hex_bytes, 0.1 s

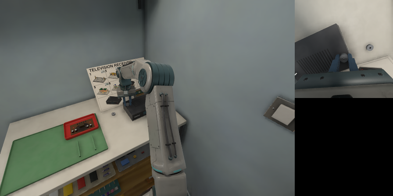R -129 559 667, 1 100 0, -97 0 -25, 24. Base. Camera 1484, 0 61 79, 100 0 0

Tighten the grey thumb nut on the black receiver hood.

8007FB8007FF802ABAD1B800800800
